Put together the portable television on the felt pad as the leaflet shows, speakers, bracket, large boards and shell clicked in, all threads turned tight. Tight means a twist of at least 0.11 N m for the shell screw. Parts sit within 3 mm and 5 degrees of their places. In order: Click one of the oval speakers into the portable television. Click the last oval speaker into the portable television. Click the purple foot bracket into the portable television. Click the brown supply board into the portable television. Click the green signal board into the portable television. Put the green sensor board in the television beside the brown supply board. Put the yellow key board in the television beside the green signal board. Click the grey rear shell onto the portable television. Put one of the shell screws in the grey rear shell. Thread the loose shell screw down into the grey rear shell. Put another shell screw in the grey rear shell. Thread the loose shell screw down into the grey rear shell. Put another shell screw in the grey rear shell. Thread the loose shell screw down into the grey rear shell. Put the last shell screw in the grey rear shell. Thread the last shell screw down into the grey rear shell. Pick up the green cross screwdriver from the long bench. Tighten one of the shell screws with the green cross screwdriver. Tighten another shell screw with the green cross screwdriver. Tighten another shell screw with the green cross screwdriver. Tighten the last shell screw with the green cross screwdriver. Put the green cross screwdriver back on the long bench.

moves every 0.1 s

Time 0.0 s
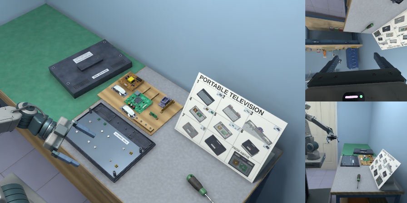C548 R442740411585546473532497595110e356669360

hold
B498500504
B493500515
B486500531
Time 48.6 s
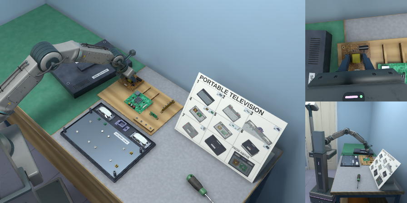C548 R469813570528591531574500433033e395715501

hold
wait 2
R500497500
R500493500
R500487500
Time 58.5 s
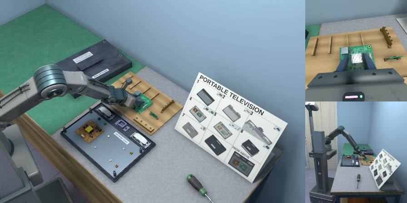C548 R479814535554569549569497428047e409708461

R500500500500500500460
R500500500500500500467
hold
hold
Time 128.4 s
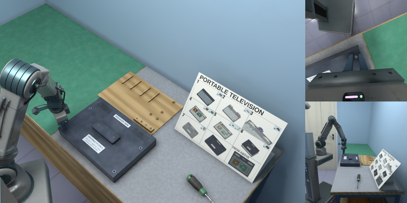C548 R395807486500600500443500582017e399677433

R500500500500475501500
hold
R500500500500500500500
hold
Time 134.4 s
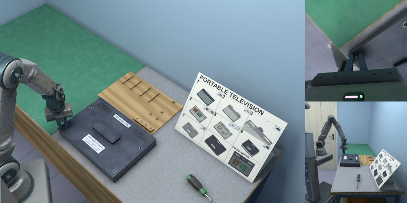C548 R395807486500600500592500538016e385674440

R500500499500440501500
R501500500500440501500
R500500500500441500500
R499500500501441500500
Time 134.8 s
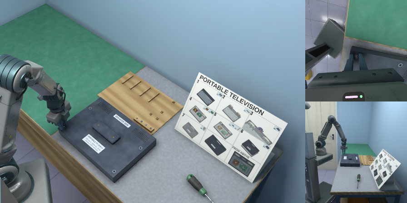C548 R395807486500600499533500595016e392676437

R500500500500441501500
R501500500500440501500
R500500500500440500500
R499500500501444500500
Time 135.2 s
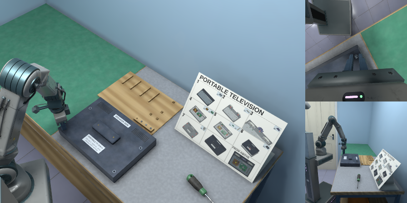C548 R395807486500600500451500587016e399677434

R500500500500464500500
hold
R500500500500498500500
R499500500
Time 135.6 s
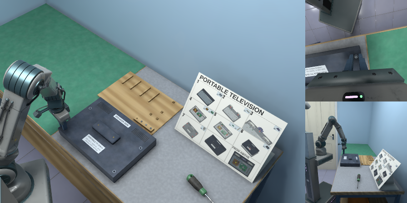C548 R395807486500600500433500574016e402678433

R500500500500501500484
hold
R500500500500500500500
hold
R500500500500504500500
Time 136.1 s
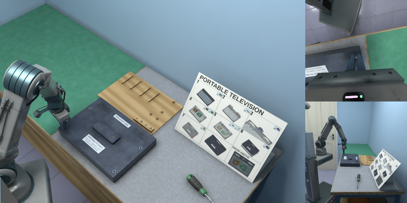C548 R395807486500600500433500574008e402678433

R500500500500524500500
R500500500500545500500
R500500500500557500500
R500500500500559500500
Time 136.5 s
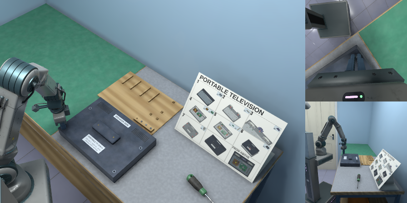C548 R395807486499600500480500598008e397677435

R500500500500559499500
R500500500499559499500e486497506
R500500500499560500500
R500500499500560500500
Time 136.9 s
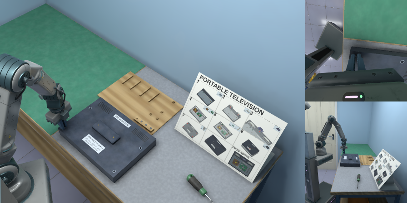C548 R395807486500600500560501580008e390675437

R500500499500560500500
R500500499500559500500
R500500499499559500500
R500500499499560500500
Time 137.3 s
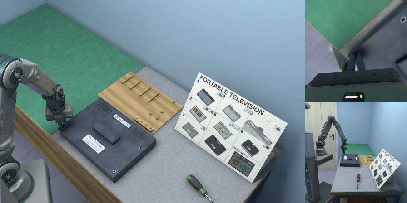C548 R395807486500600500600500509008e384674440

R499500499499560500500
R499500499499559500500
R499500499499559500500
R499500499500559500500
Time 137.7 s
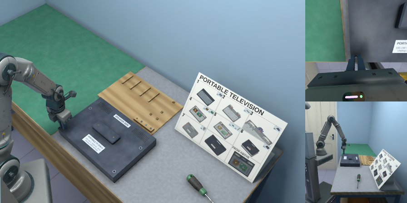C548 R396807486500600500573500431008e379674442

R499501499500560500500
R499501499499560500500
R499501500499559500500
R499501500499559500500e491501506
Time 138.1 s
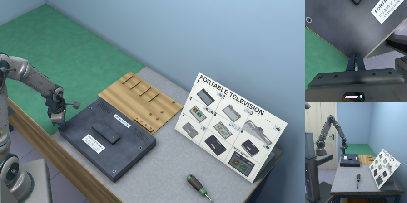C548 R396807486500600500496500400008e373674445

R499501500500559500500
R499501500500560500500
R499501500500560500500
R499501500500559500500
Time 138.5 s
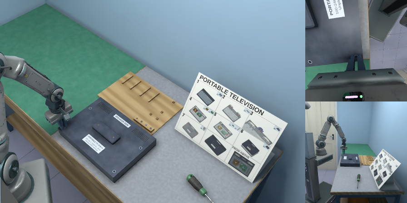C548 R396807486500600500423500437008e369675447

R499501500500559500500
R499501500499556500500
R499501500499536500500
R499501501500514500500
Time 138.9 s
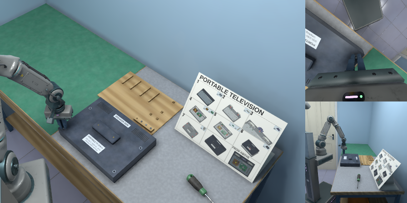C548 R395807486500600499400500504008e363676449

hold
hold
R500500500500500500500
hold
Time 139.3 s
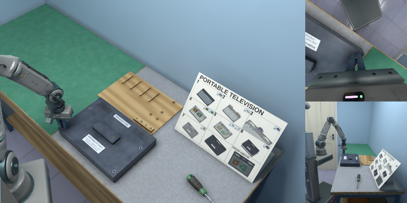C548 R395807486500600500400500506008e363676449

hold
hold
R500500500500499500511
hold
